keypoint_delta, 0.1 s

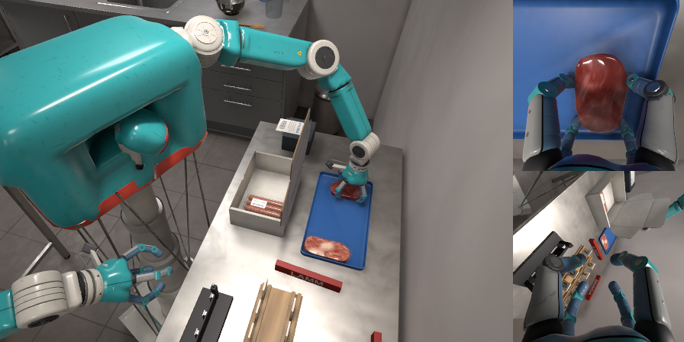R -203 646 324, 64 57 51, 76 -57 -31, 50, tips 0 -32 123, 31 0 123, 0 31 123, -31 0 123. L 323 900 743, 0 100 0, -47 0 88, 84, tips 0 53 123, 45 0 123, 0 -45 123, -50 0 123. Base. Camera 915, 0 73 68, 100 0 0

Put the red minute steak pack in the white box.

R501500500496503502503498499t500500500i500500500m500500500r500500500 L499484501504500489490501515t500493500i488500499m500512499r516500499 B500500500
